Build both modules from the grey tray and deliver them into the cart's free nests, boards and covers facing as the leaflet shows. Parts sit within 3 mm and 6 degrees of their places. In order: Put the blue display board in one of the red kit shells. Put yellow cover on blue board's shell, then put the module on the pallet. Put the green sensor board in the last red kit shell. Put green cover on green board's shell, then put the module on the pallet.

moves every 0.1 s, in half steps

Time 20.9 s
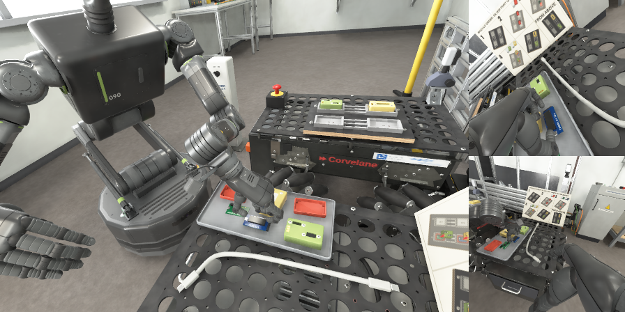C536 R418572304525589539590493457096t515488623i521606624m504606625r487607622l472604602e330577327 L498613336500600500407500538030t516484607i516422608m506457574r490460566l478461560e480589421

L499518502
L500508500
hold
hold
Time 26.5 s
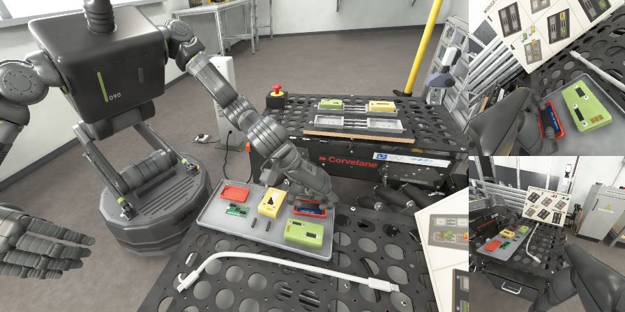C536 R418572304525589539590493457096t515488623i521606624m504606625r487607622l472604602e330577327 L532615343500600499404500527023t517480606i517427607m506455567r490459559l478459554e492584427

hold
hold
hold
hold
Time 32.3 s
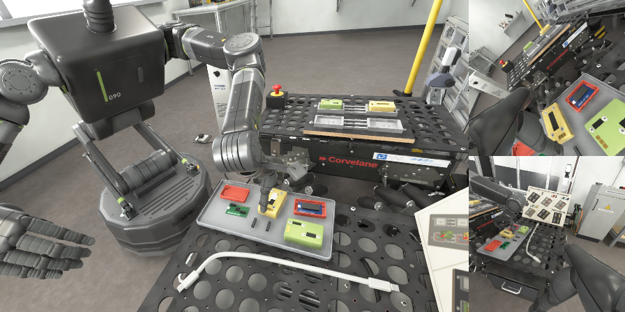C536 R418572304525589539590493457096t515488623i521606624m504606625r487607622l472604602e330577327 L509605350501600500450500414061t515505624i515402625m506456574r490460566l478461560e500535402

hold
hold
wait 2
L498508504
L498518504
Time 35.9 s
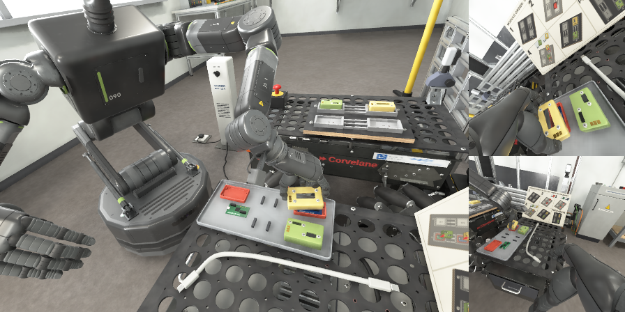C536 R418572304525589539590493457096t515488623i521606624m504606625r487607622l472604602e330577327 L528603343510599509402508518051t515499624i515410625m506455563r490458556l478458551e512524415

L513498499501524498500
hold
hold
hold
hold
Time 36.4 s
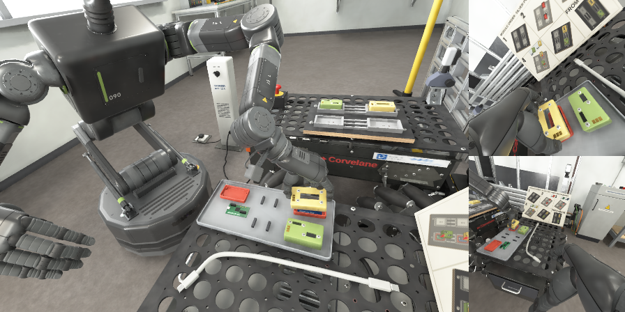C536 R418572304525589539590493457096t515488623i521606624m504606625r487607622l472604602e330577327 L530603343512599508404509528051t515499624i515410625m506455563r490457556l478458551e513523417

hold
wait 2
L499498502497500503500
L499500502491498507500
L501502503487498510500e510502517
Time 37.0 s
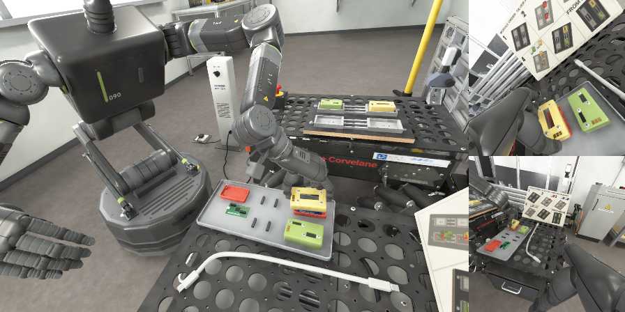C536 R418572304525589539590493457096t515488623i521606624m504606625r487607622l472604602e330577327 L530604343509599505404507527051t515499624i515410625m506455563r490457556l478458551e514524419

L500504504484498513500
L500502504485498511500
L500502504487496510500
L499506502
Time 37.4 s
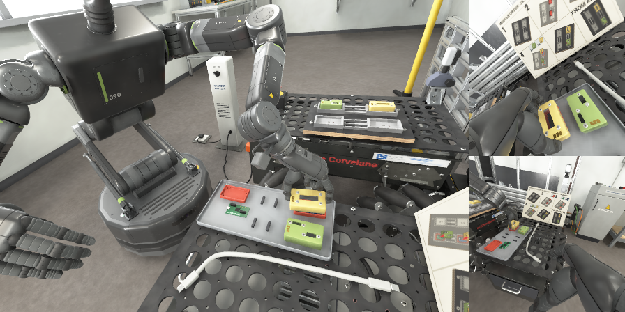C536 R418572304525589539590493457096t515488623i521606624m504606625r487607622l472604602e330577327 L530605343502600496403503525051t515499624i515410625m506455563r490457556l478458551e516524423

L501512503
L503510503
L505504504
L507498505
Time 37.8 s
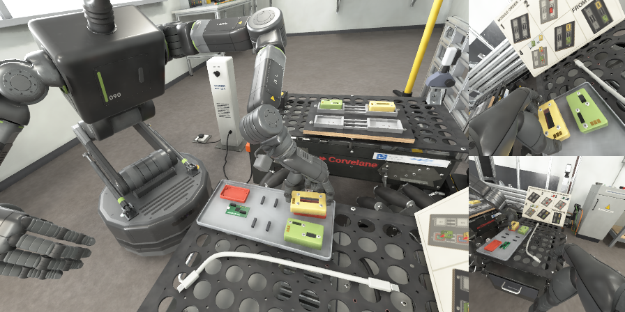C536 R418572304525589539590493457096t515488623i521606624m504606625r487607622l472604602e330577327 L530607343502600496403503524051t515499624i515410625m506455563r490457556l478458551e517526423

L507498505497500501500
L506500507493500506500
L506502507489502511500
L508504508488500512500
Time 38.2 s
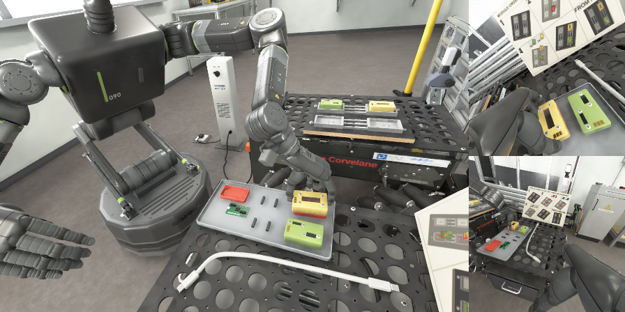C536 R418572304525589539590493457096t515488623i521606624m504606625r487607622l472604602e330577327 L531607344497600491403500525051t515499624i515410625m506455563r490457556l478458551e518526426

L508504508488500512500
L504504506492500509500
L500504504
L499506502e498502495
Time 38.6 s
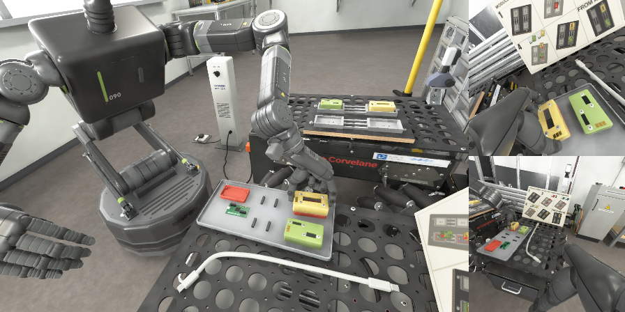C536 R418572304525589539590493457096t515488623i521606624m504606625r487607622l472604602e330577327 L532608344492599486403496525051t515499624i515410625m506455563r490457556l478458551e520528430

L499506502
L499508502
L499510502
hold
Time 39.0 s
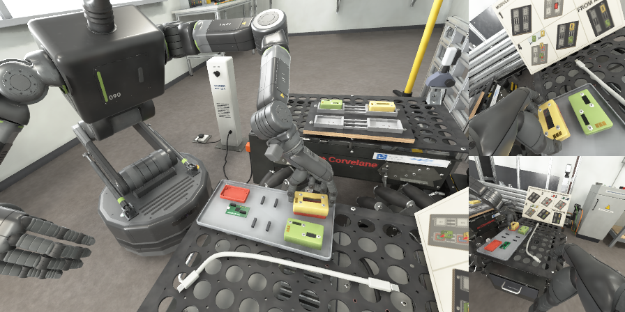C536 R418572304525589539590493457096t515488623i521606624m504606625r487607622l472604602e330577327 L532609344493599486403497525051t515499624i515410625m506455563r490457556l478458551e520528430

hold
hold
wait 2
L498494504
L498480504
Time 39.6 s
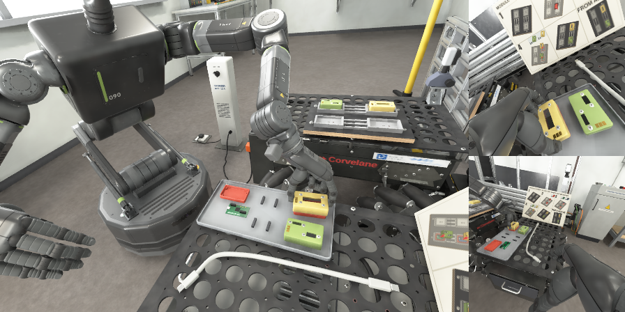C536 R418572304525589539590493457096t515488623i521606624m504606625r487607622l472604602e330577327 L532608344493599486403497525051t514499624i515410625m506455563r490457556l478458551e520528430

L499468502
L499460502
L499472502
hold
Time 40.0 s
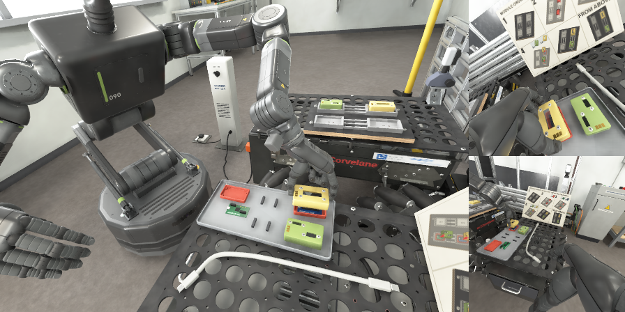C536 R418572304525589539590493457096t515488623i521606624m504606625r487607622l472604602e330577327 L532603344492599487403496525051t514499624i515410625m506455563r490457556l478458551e520525431

hold
L499498502
hold
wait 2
L496502498504500495500
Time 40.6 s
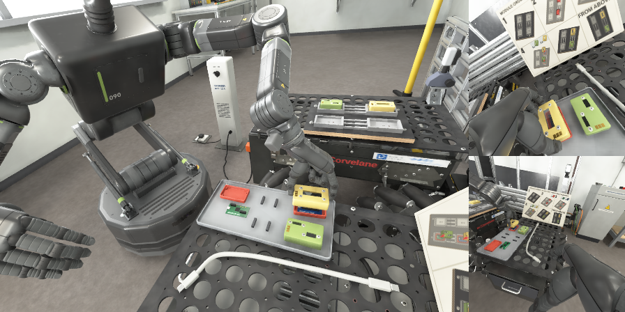C536 R418572304525589539590493457096t515488623i521606624m504606625r487607622l472604602e330577327 L532603344492599487403496525051t514499624i515410625m506455563r490457556l478458551e520525431

L492504494511500489500
L486506492514500487500t502476500e480498455
L488506493513500486500e479498456
L491510496508500491500
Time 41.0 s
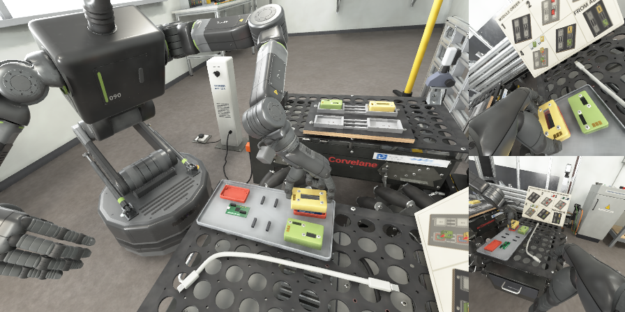C536 R418572304525589539590493457096t515488623i521606624m504606625r487607622l472604602e330577327 L530604343500600494403501525051t515499624i515410625m506455563r490457556l478458551e517524425

L497514501
L500512504
L505504504
L507498505
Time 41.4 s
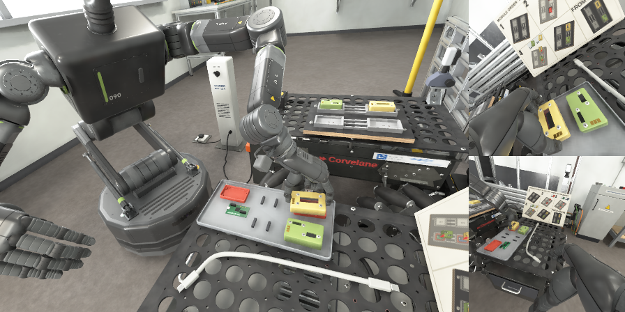C536 R418572304525589539590493457096t515488623i521606624m504606625r487607622l472604602e330577327 L530607343502600496403503525051t515499624i515410625m506455563r490457556l478458551e517525423

L507498505
L506500507495500507500
L508502508489500511500
L508504508486500513500
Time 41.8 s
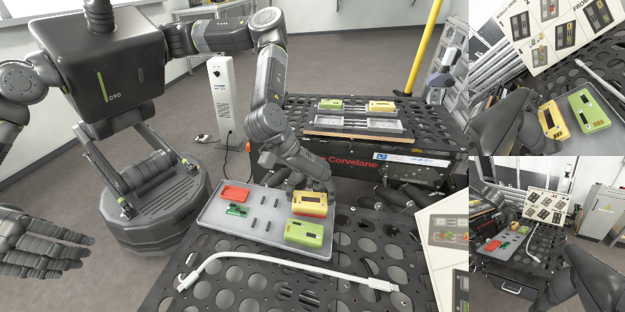C536 R418572304525589539590493457096t515488623i521606624m504606625r487607622l472604602e330577327 L531607344498600493403500525051t515499624i515410625m506455563r490457556l478458551e518526426

L508506508487500514500
L504506506492500509500
L501504503
L499504502
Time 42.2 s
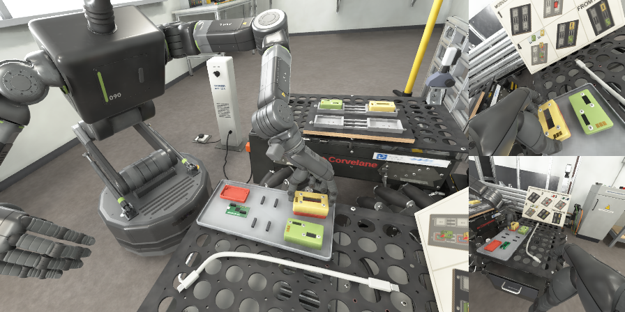C536 R418572304525589539590493457096t515488623i521606624m504606625r487607622l472604602e330577327 L532608344492599487403495525051t515499624i515410625m506455563r490457556l478458551e520528430

L499506502
L499508502
L499510502
hold
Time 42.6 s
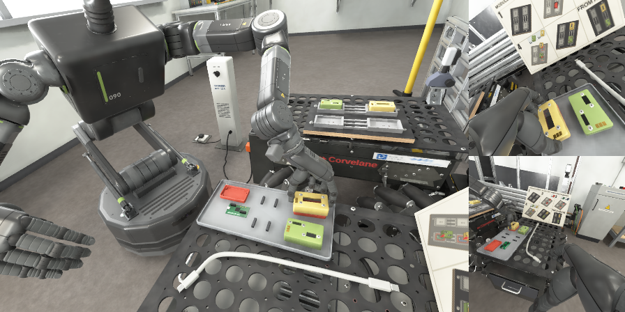C536 R418572304525589539590493457096t515488623i521606624m504606625r487607622l472604602e330577327 L532609344493599487403496525052t515499624i515410625m506455563r490457556l478458551e520528430

hold
L498508504501500503500
hold
hold
L498494504
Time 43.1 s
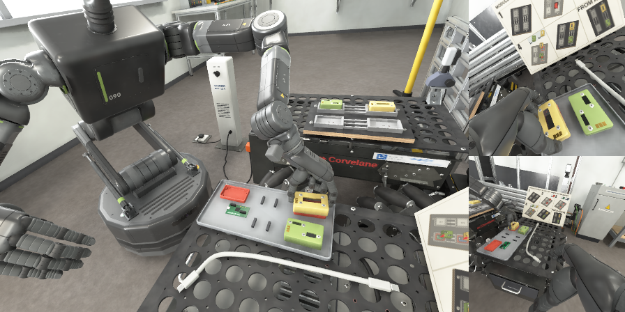C536 R418572304525589539590493457096t515488623i521606624m504606625r487607622l472604602e330577327 L532609344493599486403497525052t515499624i515410625m506455563r490457556l478458551e520528430

L498480504e500486500
L501468503e499478502
L501462503
L498474504
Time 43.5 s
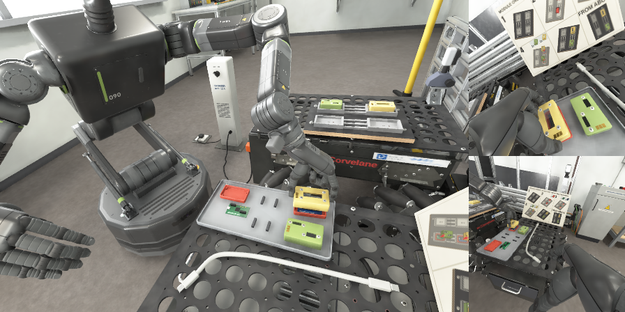C536 R418572304525589539590493457096t515488623i521606624m504606625r487607622l472604602e330577327 L532603344492599487403496525052t515499625i515410625m506455563r490457556l478458551e520525431

L499490502
hold
hold
L499496502
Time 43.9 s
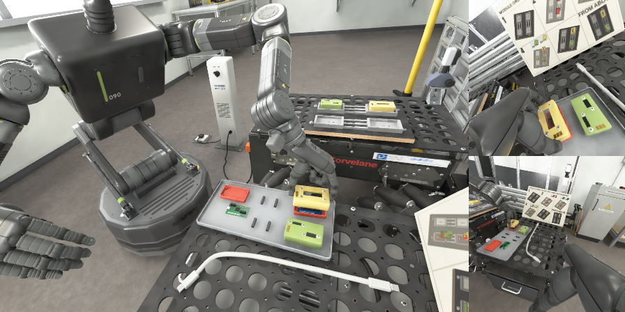C536 R418572304525589539590493457096t515488623i521606624m504606625r487607622l472604602e330577328 L532603344492599487403495525052t515499625i515410625m506455563r490457556l478458551e520524431

hold
Lt500476499i502523499
hold
hold
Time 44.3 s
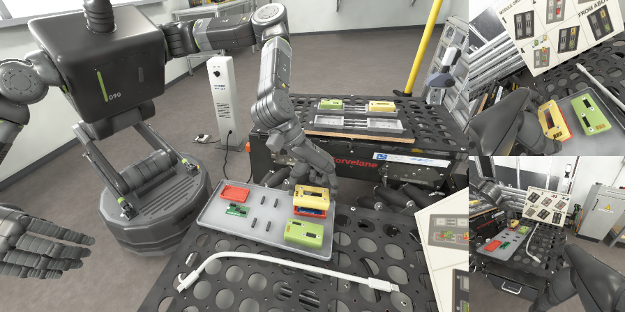C536 R418572304525589539590493457096t515488623i521606624m504606625r487607622l472604602e330577328 L532603344492599487403495525051t515499624i515410625m506455563r490457556l478458551e520524431

L494502498504500495500
L489504495511500489500
L486506492514502487500
L488506493513502486500
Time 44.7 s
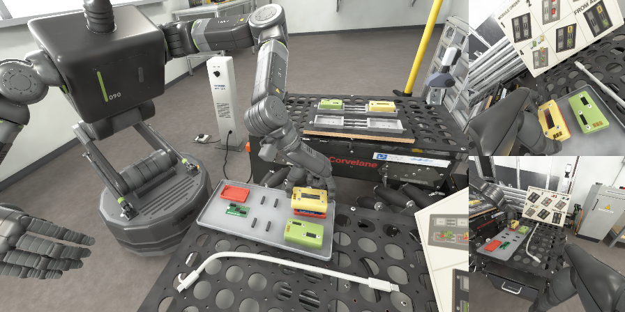C536 R418572304525589539590493457096t515488623i521606624m504606625r487607622l472604602e330577328 L531604343498600494403500525051t514499624i516410625m506455563r490457556l478458551e518524426

L491510496508500491500
L496514500
L501510503
L505504504t502476500
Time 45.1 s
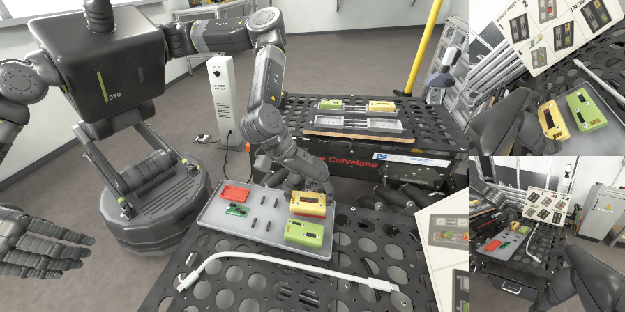C536 R418572304525589539590493457096t515488623i521606624m504606625r487607622l472604602e330577328 L530606343501600497403502525051t514499624i516410625m506455563r490457556l478458551e516526423

L507498505
L506498507
L508500508493500506500
L508504508489502511500
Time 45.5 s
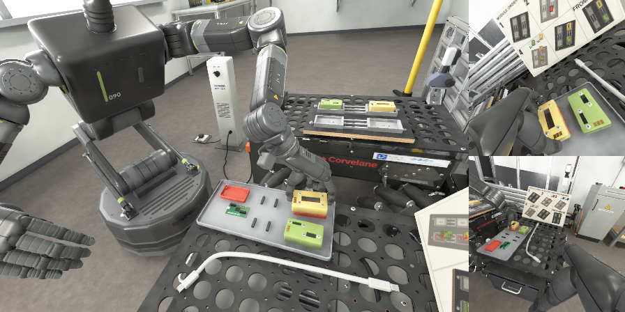C536 R418572304525589539590493457096t515488623i521606624m504606625r487607622l472604602e330577328 L531607344499600494403501525051t515499624i516410625m506455563r490457556l478458551e517526425

L508506508487500514500e513506525
L506504507487500514500
L505502504
L503504503496500505500
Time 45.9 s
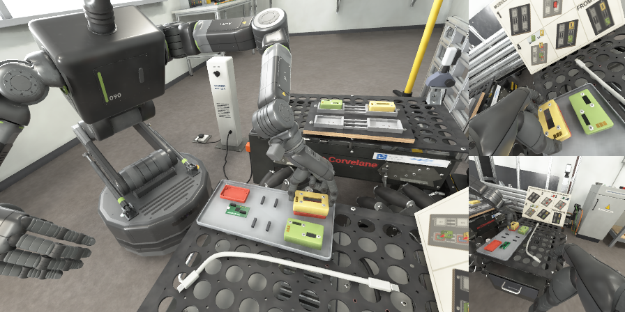C536 R418572304525589539590493457096t515488623i521606624m504606625r487607622l472604602e330577327 L532608344492599488403495525051t515499624i516410625m506455563r490457556l478458551e520527429

L499506502
L499506502
L499506502
L499506502
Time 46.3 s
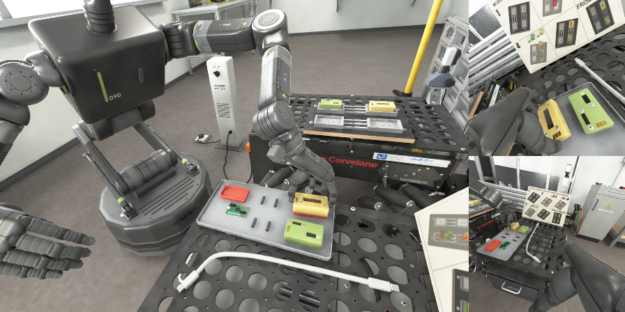C536 R418572304525589539590493457096t515488623i521606624m504606625r487607622l472604602e330577327 L532609344491599488403495525051t515499624i515410625m506455563r490457556l478458551e520528430

hold
hold
hold
hold
hold
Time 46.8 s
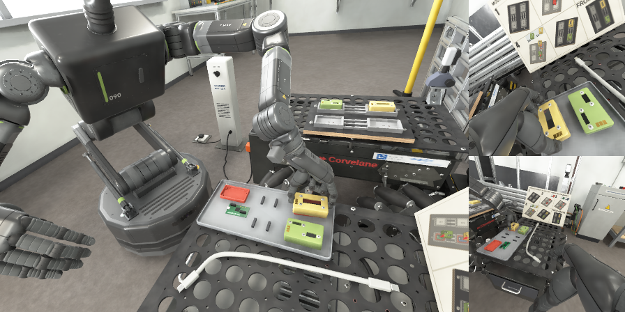C536 R418572304525589539590493457096t515488623i521606624m504606625r487607622l472604602e330577327 L532610344491599488403495525051t515499624i515410625m506455563r490457556l478458551e520528429

L498500504497500497500
L497500503494500493500
L496502505492500492500
L497502503493500495500
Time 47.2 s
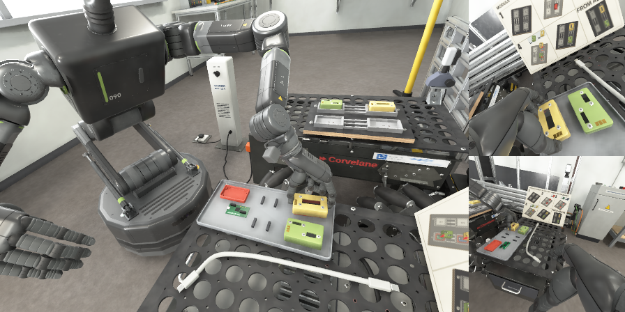C536 R418572304525589539590493457096t515488623i521606624m504606625r487607622l472604602e330577327 L532610344495599484403499525051t515499625i515410625m506455563r490457556l478458551e520529430

L498502504495500496500
L499504502
hold
L499506502
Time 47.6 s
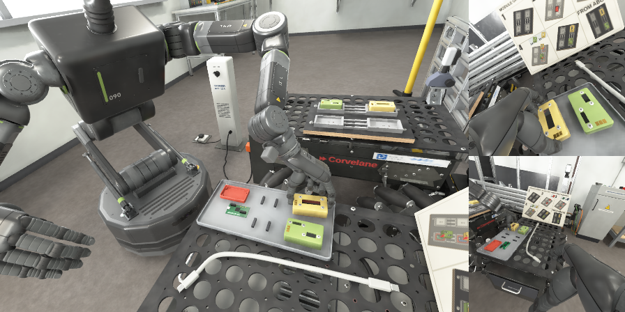C536 R418572304525589539590493457096t515488623i521606624m504606625r487607622l472604602e330577327 L532611344497598483403501525052t515499624i515410625m506455563r490457556l478458551e520529431

Lt503476499i501523499
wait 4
L499494502
L499484502
L499476502
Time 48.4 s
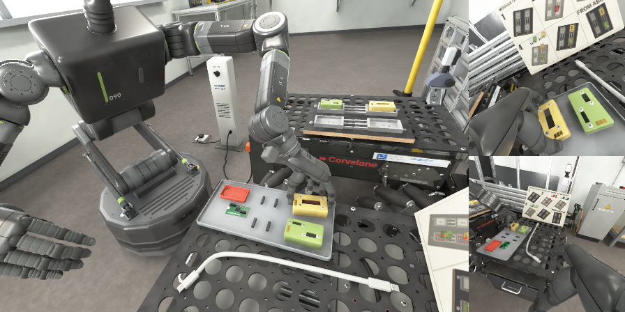C536 R418572304525589539590493457096t515488623i521606624m504606625r487607622l472604602e330577327 L532610345496598483403501526051t517499624i515410625m506455563r490457556l478458551e520529431

L499470502t500476500e498480499
L499478502
hold
hold
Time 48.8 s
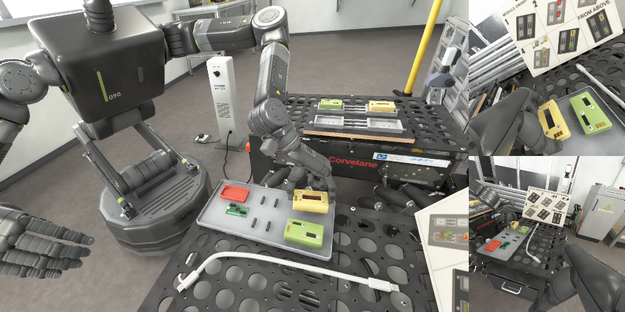C536 R418572304525589539590493457096t515488623i521606624m504606625r487607622l472604602e330577328 L532606344497598483403501525051t516499624i515410625m506455563r490457556l478458551e520526431

hold
hold
L499466502
L504438506
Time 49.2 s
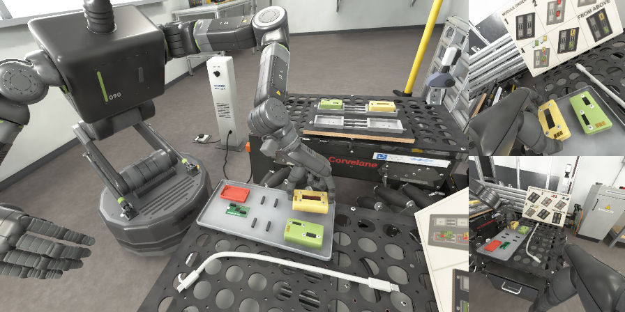C536 R418572304525589539590493457096t515488623i521606624m504606625r487607622l472604602e330577328 L532605345496598483403501526051t516499625i515410625m506455563r490457556l478458551e520526432

L527432524
L550452550500502500500e516474555
L570476569e520484571
L580488578500504500500e518492580
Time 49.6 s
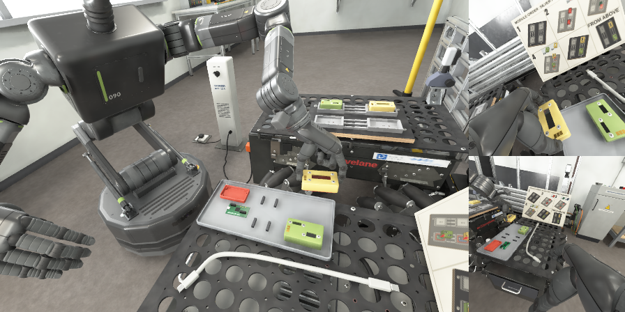C536 R418572304525589539590493457096t515488623i521606624m504606625r487607622l472604602e330577328 L540595352497598483403501526051t516499625i515410625m506455563r490457556l478458551e523520442

L586496584t499476499e516502585
L588498585500504500500e511502581
L586498584e506506577
L587498583500504500500e503506569
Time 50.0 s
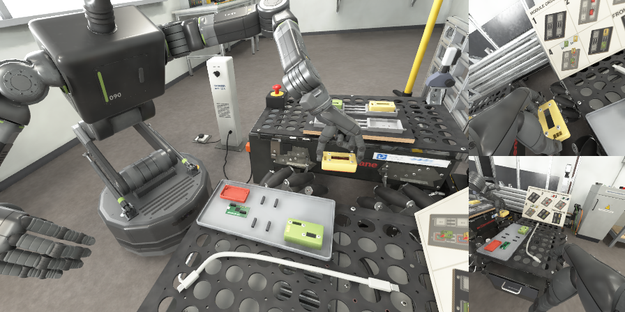C536 R418572304525589539590493457096t515488623i521606624m504606625r487607622l472604602e330577327 L555595366496598483404501528051t515499624i515410625m506455563r490457556l478458551e526520458

L587498583e499506563
L586498584500504500500e498506556
L584496584e496506550
L584498584498504499500e497508542
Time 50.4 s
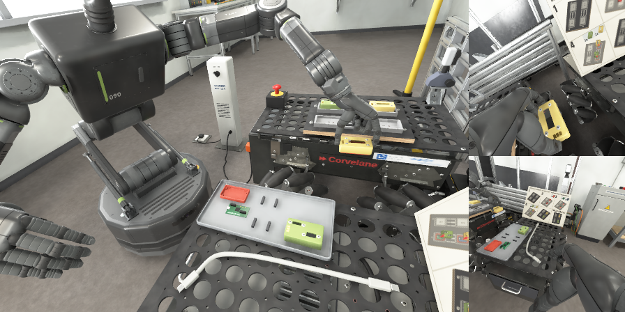C536 R418572304525589539590493457096t515488623i521606624m504606625r487607622l472604602e330577328 L574595384495598483405501531051t514499624i515410625m506455563r490457556l478458551e525521470

L585498582e497508533
L587498583
L587494583500502500500
L584496584500504500500t502476500
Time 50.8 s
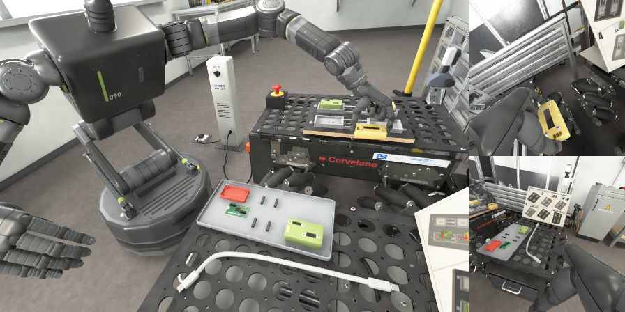C536 R418572304525589539590493457096t515488623i521606624m504606625r487607622l472604602e330577327 L591595400495598483405501532051t514499624i515410625m506455563r490457556l478458551e525523477

L585498582
L583498581499504497500
L582498578501504498500
L573500573501504498500
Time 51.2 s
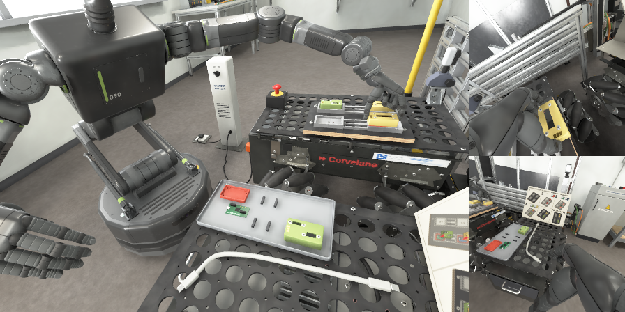C536 R419572304525589539590493457096t515488623i521606624m504606625r487607622l472604602e330577328 L608596416494598483406501535051t515499625i515410625m506455563r490457556l478458551e525529477

L550510550
L525518528
L509514510
hold
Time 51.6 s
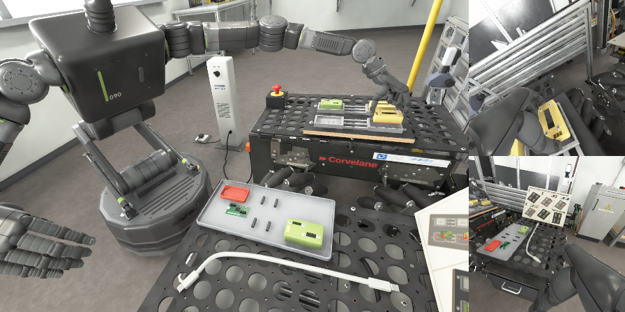C536 R419572304525589539590493457096t515488623i521606624m504606625r487607622l472604602e330577328 L615598423494598483407501536051t515499625i515410625m506455563r490457556l478458551e525535472

hold
hold
hold
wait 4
L496494498
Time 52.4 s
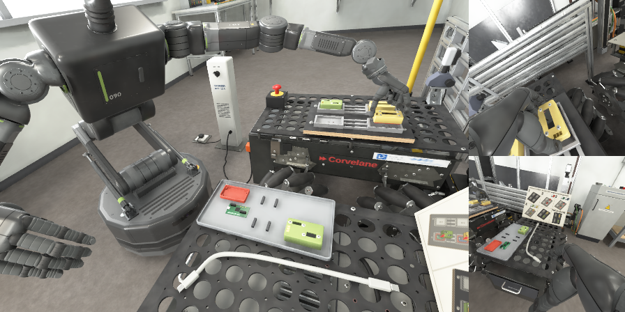C536 R419572304525589539590493457096t515488623i521606624m504606625r487607622l472604602e330577328 L615599423495598483407501536051t515499625i515410625m506455563r490457556l478458551e525535472

hold
hold
hold
L495504502
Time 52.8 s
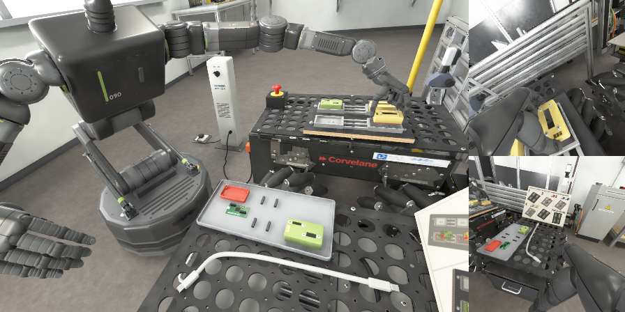C536 R419572304525589539590493457096t515488623i521606624m504606625r487607622l472604602e330577328 L615599423495598483407501536051t515499625i515410625m506455563r490457556l478458551e525534472

L493512501500502500500
L493516501
L496514500
L497514501
